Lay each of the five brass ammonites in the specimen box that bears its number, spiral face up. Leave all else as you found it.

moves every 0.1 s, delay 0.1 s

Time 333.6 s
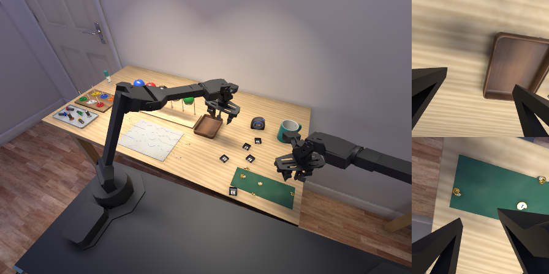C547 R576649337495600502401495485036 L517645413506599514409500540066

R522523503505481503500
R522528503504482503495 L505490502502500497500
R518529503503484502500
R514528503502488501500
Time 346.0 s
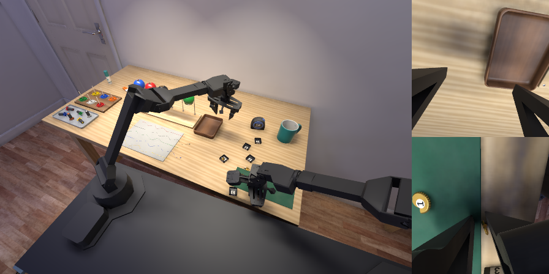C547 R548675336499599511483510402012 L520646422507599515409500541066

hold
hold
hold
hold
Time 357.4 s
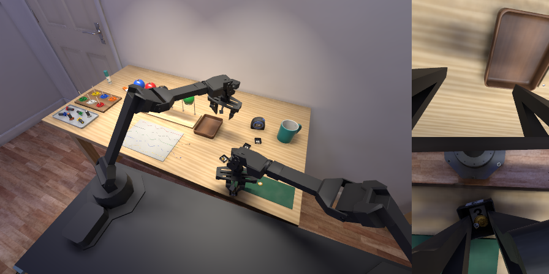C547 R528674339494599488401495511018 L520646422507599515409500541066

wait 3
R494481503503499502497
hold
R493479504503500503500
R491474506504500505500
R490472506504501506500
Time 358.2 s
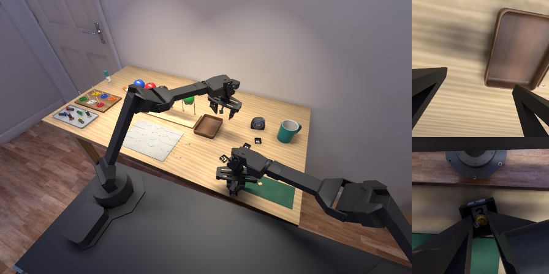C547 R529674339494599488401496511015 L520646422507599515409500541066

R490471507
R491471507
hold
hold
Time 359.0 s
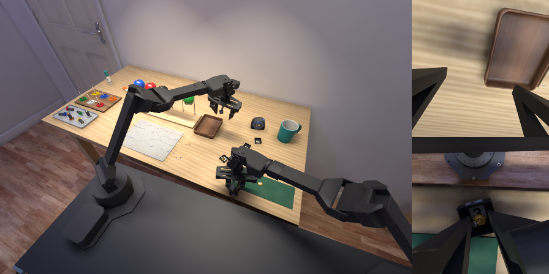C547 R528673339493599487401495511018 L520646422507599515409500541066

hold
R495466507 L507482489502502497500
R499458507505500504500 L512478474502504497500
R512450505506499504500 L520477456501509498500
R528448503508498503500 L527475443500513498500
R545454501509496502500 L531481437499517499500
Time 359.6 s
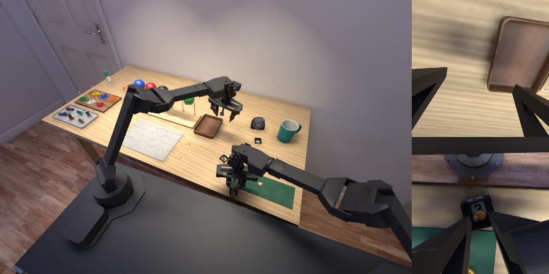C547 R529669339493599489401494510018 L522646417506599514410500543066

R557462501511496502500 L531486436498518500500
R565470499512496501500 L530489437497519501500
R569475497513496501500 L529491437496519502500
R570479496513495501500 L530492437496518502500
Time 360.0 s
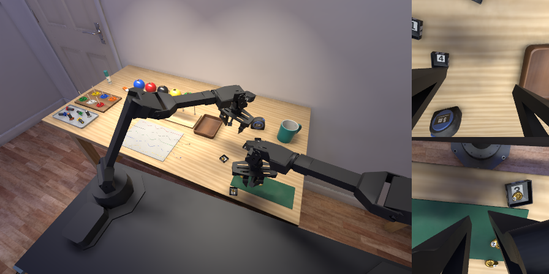C547 R544660337494600496400494505018 L530645397505599509419499559066

R570482495513495501500 L531494438497517501500
R567484495512495501500 L530493442497515500500
R562486496510496501500 L527492447498513500500
R550488497508497501500 L522491457498510499500
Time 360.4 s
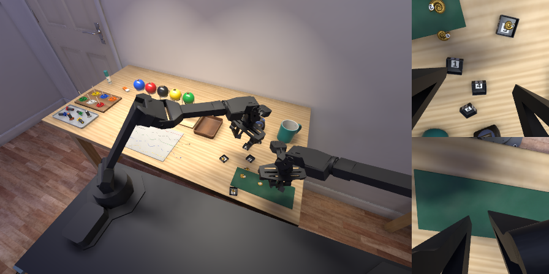C547 R566658335495600506400495498018 L539646378502600503431499573066

R538490498507498501500 L517491468499507499500
R524490499 L513490480500505498500
hold
R504490502503500502500
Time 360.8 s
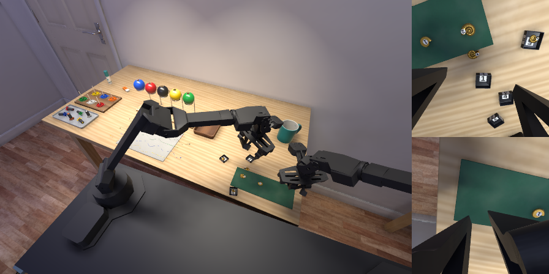C547 R580658333495599511400496495018 L543646366500600501438500579066

hold
hold
L503501500500496498495
R501490504 L503512502499490498500
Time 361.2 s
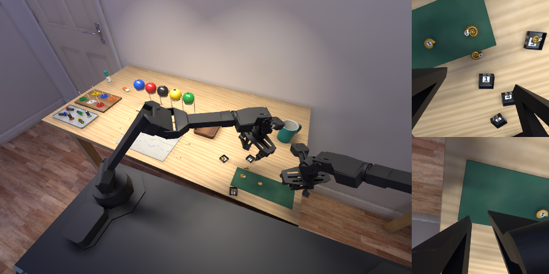C547 R581658333495599512400495495018 L544646365500600501439500579066

L503523503497484499495
L503529504496481499500
L502530506496480499495
L503529506496480499500
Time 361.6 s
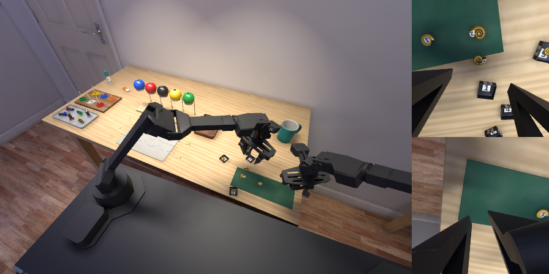C547 R581658333495599512400495495018 L545654365500600498427502568051

L503525505496483499495
L504520504497487498500
L503511504498491498495
hold
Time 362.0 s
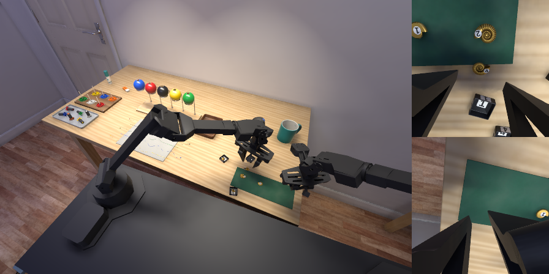C547 R581658333495599512400495495018 L545664366501600494416504554041

L502497504500497499495
hold
L502494503501499499495
L503493504501499498500
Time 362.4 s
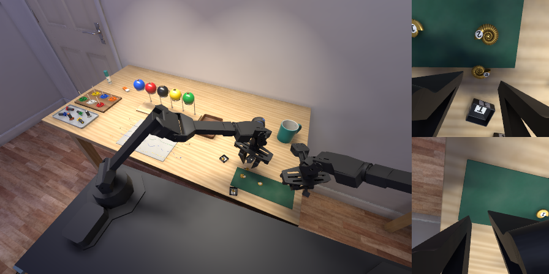C547 R581658333495599512400495495018 L545666366500600493415504552031

L503492504
hold
L503493503
L503498505
L503505506501500497500
L502510506
L501511506
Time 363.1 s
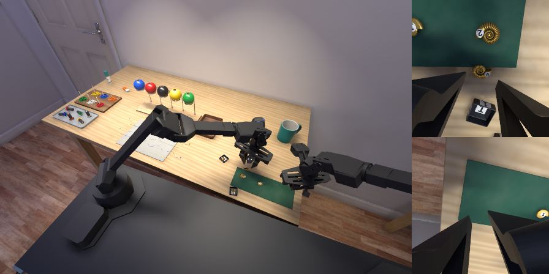C547 R581658333495599512400495495018 L546667366501600493415504552031

L501510505
L501508504
L502505504
L502502504
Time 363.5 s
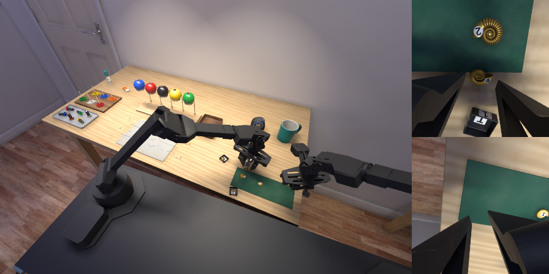C547 R581658333495599512400495495018 L545672367502600494415505552031

L502499504
hold
hold
L501497504500500499495
hold
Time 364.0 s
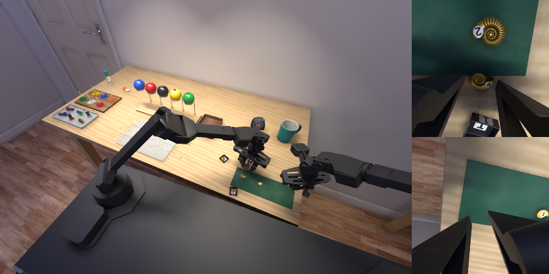C547 R582658333495599512400495495018 L545674367502600494415505552031

hold
L501497504500500499495
hold
L500497504501500499495
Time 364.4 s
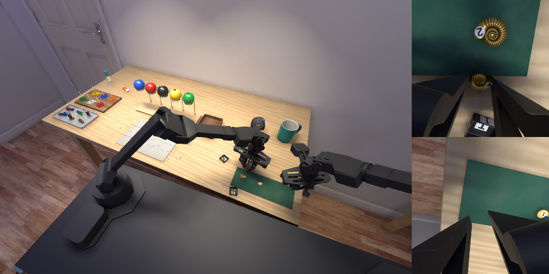C547 R582658333495599512400495495018 L546674367502600493415505552023

hold
L500497504501500499495
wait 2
L504477506501501496500
L508459510502503493500
L509446519504508490500
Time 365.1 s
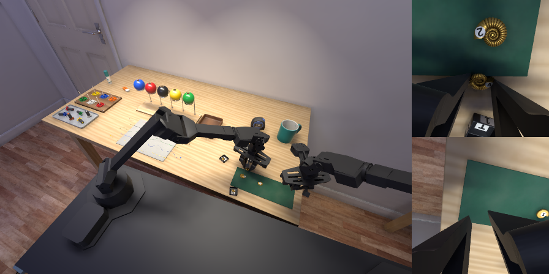C547 R582658333495599512400495495018 L546674367502600493415506553022

L512437529506514487500
L513441537507518485500
L513451541508520484500
L513461542508521485500
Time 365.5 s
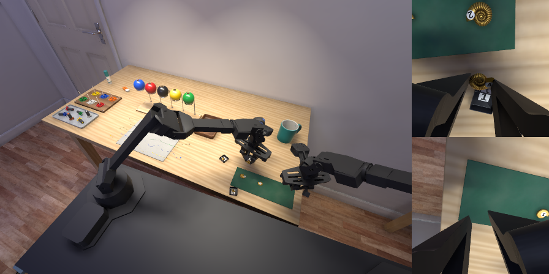C547 R582658333495599512400495495018 L547664373508600496426509567022

L514467541508521485500
L513475541508521486500
L513482541507521487500
L512488543507521487500
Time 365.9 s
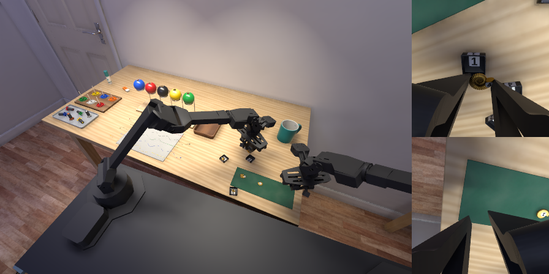C547 R582658333495599512400495495018 L549661383517598498444511582022

L511493544507520488500
L510499540506516489500
L510500533505512491500
L508498521504507493500
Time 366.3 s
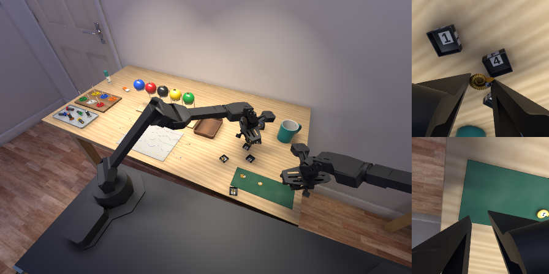C547 R582658333495599512400495495018 L551661395527596499466511593022

hold
L507489506
hold
hold
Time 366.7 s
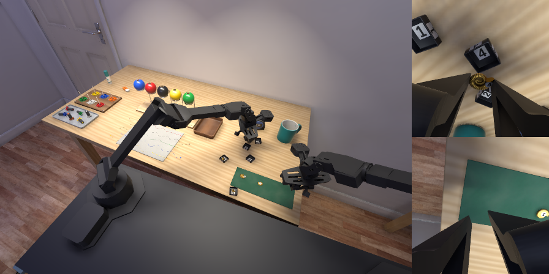C547 R582658333495599512400495495018 L552664400530595499472510596022

L504495502501501498500
L502502501
L501505500501501499500
L501507499
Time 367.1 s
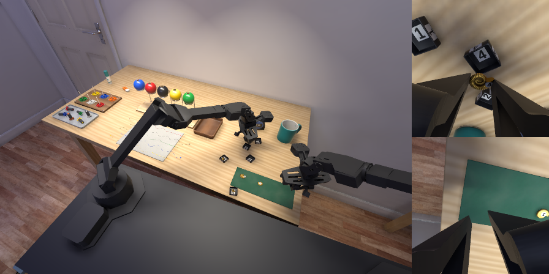C547 R582658333495599512400495495018 L552665400530595499473510596022

L501506499
L502504499
L502502499
L503500499
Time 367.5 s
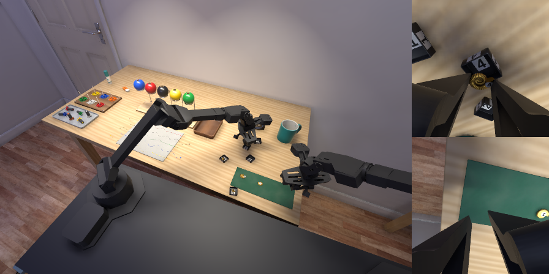C547 R582658333495599512400495495018 L551669399529596499472510596022

L503498499
L503497499501501499500
L503496499
L504494499
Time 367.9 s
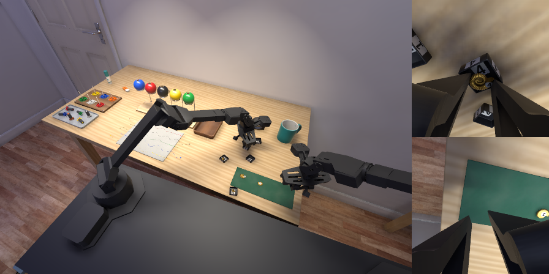C547 R582658333495599512400495495018 L551671399529596499472509596022

L505488501502500497500
L507482502
L507481503502499496500
hold
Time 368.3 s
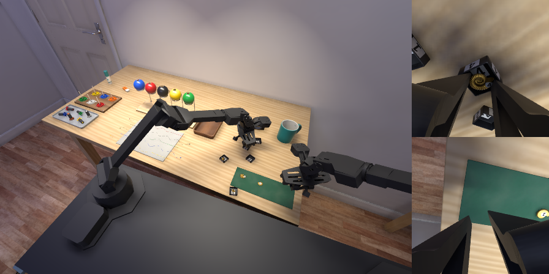C547 R582658333495599512400495495018 L551672399529596499472509596022

hold
L507480502502500496510
L507480502502500496504
hold
hold
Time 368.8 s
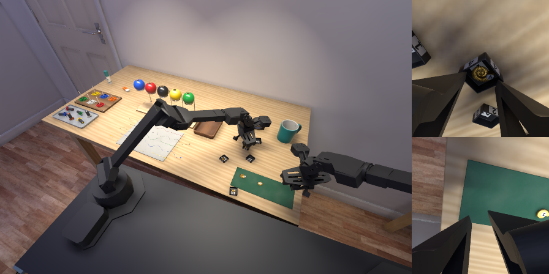C547 R582658333495599512400495495018 L551671400529596499472509596026

hold
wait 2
L506483502502500496497
hold
L507475501
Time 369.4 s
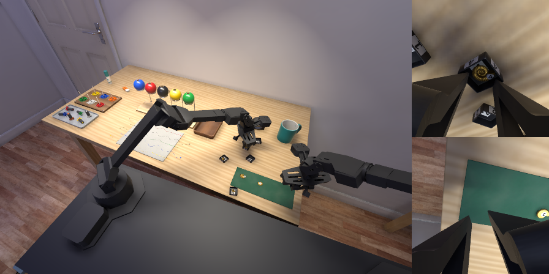C547 R582658333495599512400495495018 L551671400530596500472509596023

L507462500502501495500
L504451490503504496500
L499443474503509497500
L493446455503515499508
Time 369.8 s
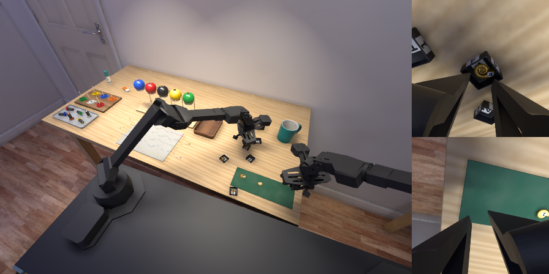C547 R582658333495599512400495495018 L550667399529596499473509596023

L489457437503520501500
L487468428503523502500
L487476425503524503500
L487484429502523503500
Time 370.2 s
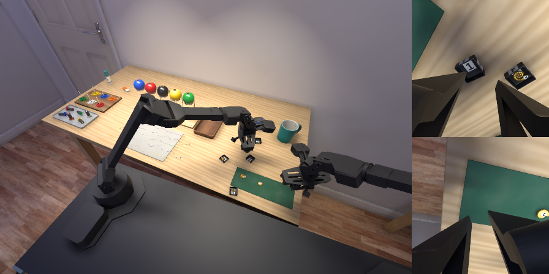C547 R582658333495599512400495495018 L546660380524597495492507599031

L488491435502520502500
L491496448501516501500
L495497463502512499500
L499494478
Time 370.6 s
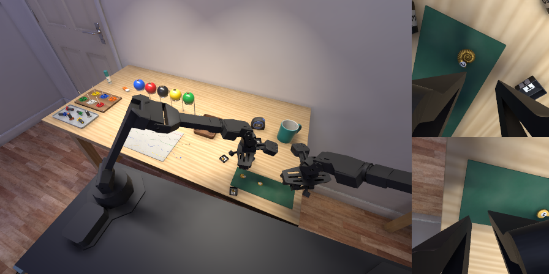C547 R582658333495599512400495495018 L541663360516598491513507599031

L502489490
hold
hold
hold
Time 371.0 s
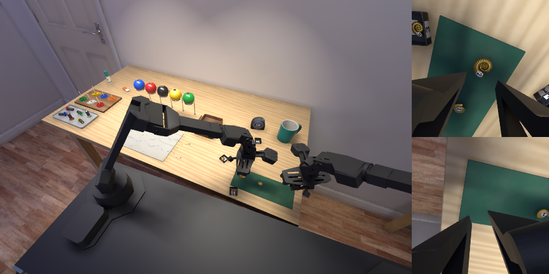C547 R582658333495599512400495495018 L540665357514599491517507598031

L504494500500501497500
L503505502500500498500
L503511503499499498500
L502516504
L502513504
L502509505
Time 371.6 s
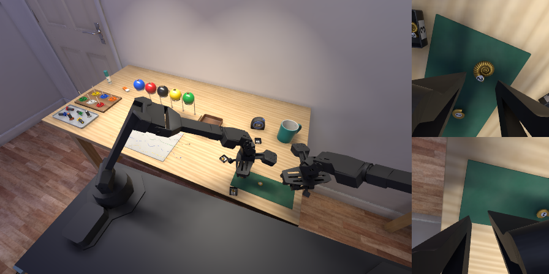C547 R582658333495599512400495495018 L540670356515598490517508598031

L502506504
L501503504
hold
hold
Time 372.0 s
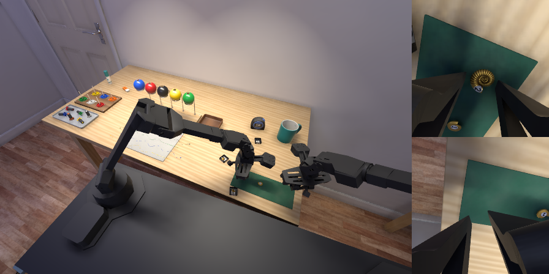C547 R582658333495599512400495495018 L540673357515598490516508598031

L502497503501500499495
hold
L502497504501500499495
hold
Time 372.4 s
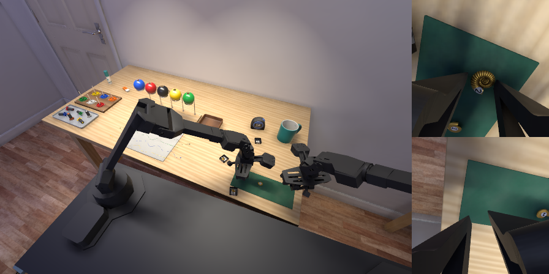C547 R582658333495599512400495495018 L540673357515598489516508598027

L502497505501499498495
hold
L502497505501499498495
hold
L502497505501499499495
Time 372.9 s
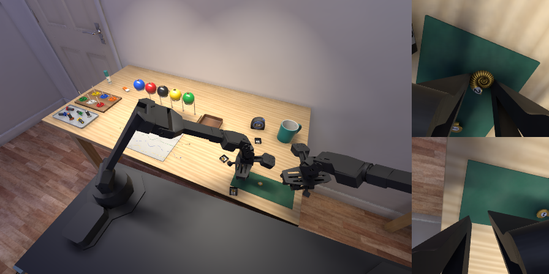C547 R582658333495599512400495495018 L540673356515598489517508598021

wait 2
L505480506501500496500
L509465510501499494500
L514453520502494492500
L521446531503488489500
L526454541503482488500
L527467546503479489500
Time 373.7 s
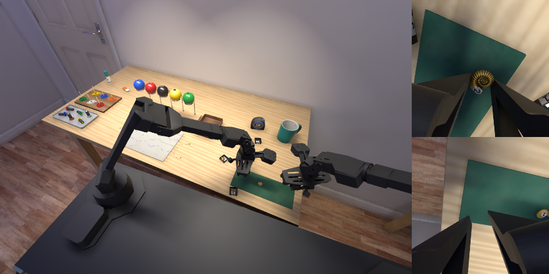C547 R582658333495599512400495495018 L541668359517598490512507599021

L527475548503478488500
L526481546503478489500
L524485544503478489500
L523484542503478489500
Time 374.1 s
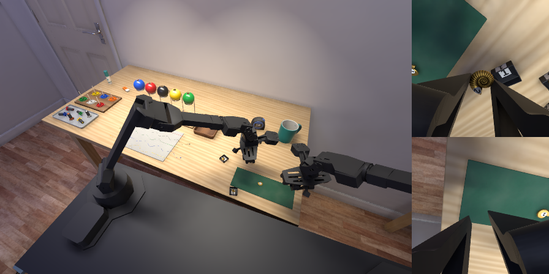C547 R582658333495599512400495495018 L548662372527596498490505599021

L523485542503479488500
L522485543503479488500
L522486544503478489500
L522486545503478489500
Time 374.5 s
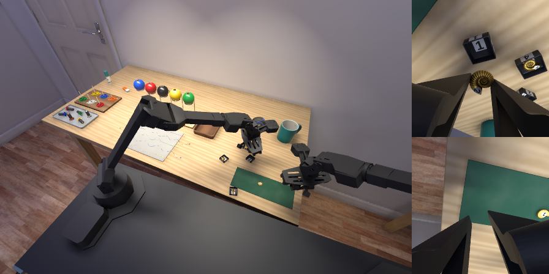C547 R582658333495599512400495495018 L554661386536593508464506593021

L522487546503478489500
L523488546504479489500
L522490547504479489500
L522493546503481490500
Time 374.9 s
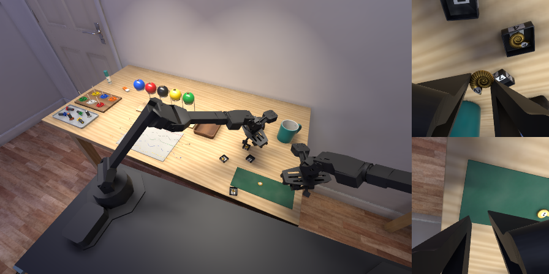C547 R582658333495599512400495495018 L559661397540590518445508583021

L519496540503484491500
L516497533503488492500
L511494522
hold
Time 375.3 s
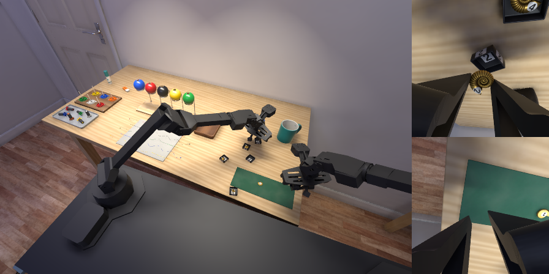C547 R582658333495599512400495495018 L564664408542587527431511572021

hold
hold
L506487507
L507491508502499496500
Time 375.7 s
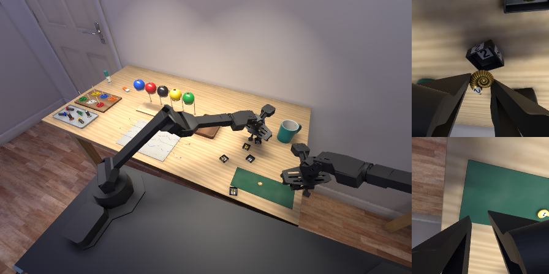C547 R582658333495599512400495495018 L565666410542586528430511571021

L507494508
L506496509
L505495508
L505494508
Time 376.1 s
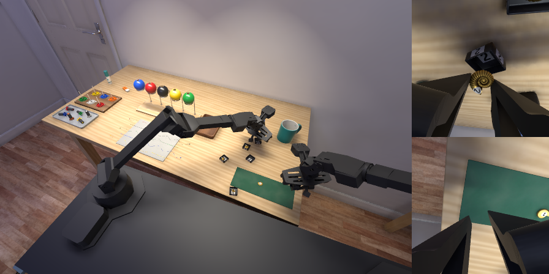C547 R582658333495599512400495495018 L566669410542586529430511571021

L505492508
L504492508
L504491508
L504489508
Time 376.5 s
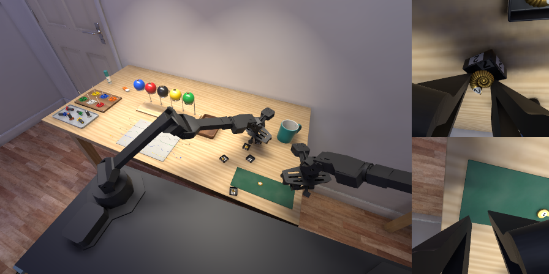C547 R582658333495599512400495495018 L566671410542586529430511571021

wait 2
L504484506
L504481505
hold
L505480504
L505480505502500496500
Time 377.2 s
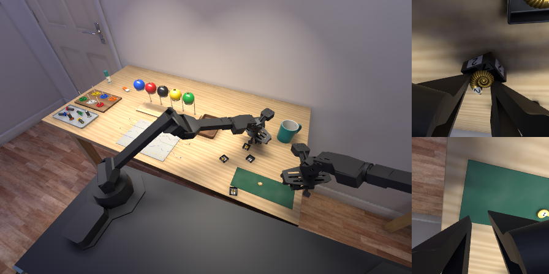C547 R582658333495599512400495495018 L566671410542586529430511570021

hold
hold
L504477505
L503475506502499495500
L503478505502500496500
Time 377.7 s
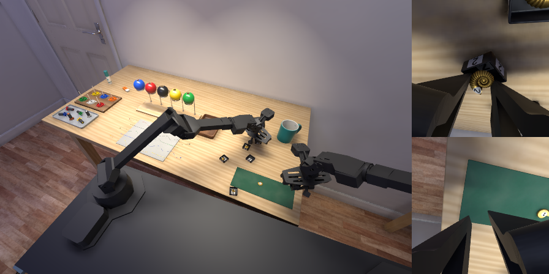C547 R582658333495599512400495495018 L566671411543586529430511570021

L503479505
L504478505
hold
hold
L504477504502500496510
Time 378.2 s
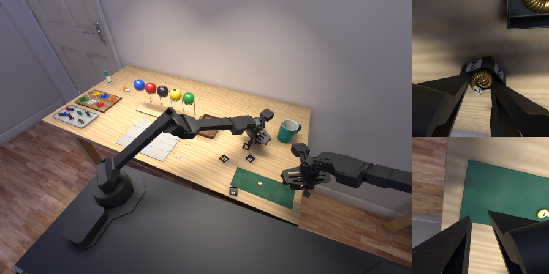C547 R582658333495599512400495495018 L566672410543586529430511571021

L504477504502500496503
hold
hold
L504478504
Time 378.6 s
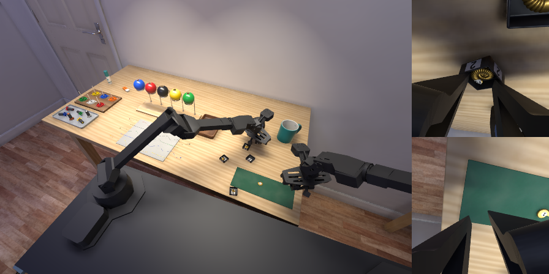C547 R582658333495599512400495495018 L566672411543586529430512571024

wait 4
R485492511501501502512 L504478504502500497497
R471494518498503502500 L504476504
R453497528495506502500 L504465505502500496500
R442500533492508503500 L502452505502501495500
